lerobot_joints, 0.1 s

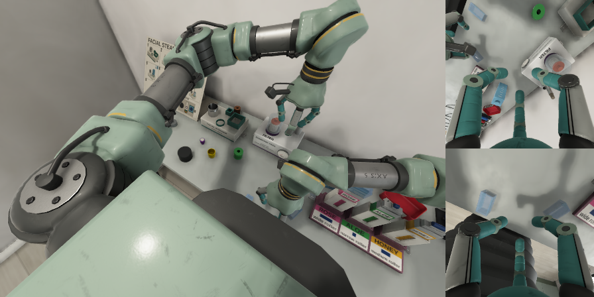R joints 84 11 -101 128 -134 102 -3, 300 -2 82, 0 0 -100, 0 -100 0, 48, tips 0 -32 146, 27 16 146, -27 16 146. L joints 92 23 -77 99 -134 131 100, 485 76 251, 0 0 -100, 33 95 0, 48, tips 0 32 147, 27 -16 147, -28 -16 147. Torso joints 425. Base. Camera 87 43 601, 48 34 -81, 58 -82 0
{"right_j1.pos": 83.6, "right_j2.pos": 11.2, "right_j3.pos": -101.1, "right_j4.pos": 128.4, "right_j5.pos": -134.2, "right_j6.pos": 101.6, "right_j7.pos": -3.2, "right_grip.pos": 34, "right_thumb_x.pos": 0.0, "right_thumb_y.pos": -32.3, "right_thumb_z.pos": 146.2, "right_index_x.pos": 27.4, "right_index_y.pos": 16.1, "right_index_z.pos": 146.4, "right_middle_x.pos": -27.4, "right_middle_y.pos": 16.1, "right_middle_z.pos": 146.4, "left_j1.pos": 92.3, "left_j2.pos": 22.7, "left_j3.pos": -76.5, "left_j4.pos": 98.7, "left_j5.pos": -133.6, "left_j6.pos": 130.8, "left_j7.pos": 100.1, "left_grip.pos": 34, "left_thumb_x.pos": 0.0, "left_thumb_y.pos": 32.0, "left_thumb_z.pos": 146.9, "left_index_x.pos": 27.2, "left_index_y.pos": -16.1, "left_index_z.pos": 146.6, "left_middle_x.pos": -27.6, "left_middle_y.pos": -15.8, "left_middle_z.pos": 146.8, "t1.pos": 425.2, "forward.pos": 0.0, "left.pos": 0.0, "turn_left.pos": 0.0}

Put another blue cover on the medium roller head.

{"right_j1.pos": 81.2, "right_j2.pos": 2.0, "right_j3.pos": -102.0, "right_j4.pos": 121.2, "right_j5.pos": -136.0, "right_j6.pos": 101.5, "right_j7.pos": -1.1, "right_grip.pos": 34, "right_thumb_x.pos": 0.0, "right_thumb_y.pos": -32.4, "right_thumb_z.pos": 146.2, "right_index_x.pos": 27.2, "right_index_y.pos": 15.9, "right_index_z.pos": 146.3, "right_middle_x.pos": -27.5, "right_middle_y.pos": 16.1, "right_middle_z.pos": 146.4, "left_j1.pos": 92.3, "left_j2.pos": 22.6, "left_j3.pos": -76.6, "left_j4.pos": 98.7, "left_j5.pos": -133.6, "left_j6.pos": 130.9, "left_j7.pos": 100.2, "left_grip.pos": 34, "left_thumb_x.pos": 0.0, "left_thumb_y.pos": 32.2, "left_thumb_z.pos": 147.1, "left_index_x.pos": 27.6, "left_index_y.pos": -16.4, "left_index_z.pos": 146.7, "left_middle_x.pos": -27.9, "left_middle_y.pos": -16.0, "left_middle_z.pos": 147.0, "t1.pos": 425.2, "forward.pos": 0.0, "left.pos": -0.1, "turn_left.pos": 0.0}
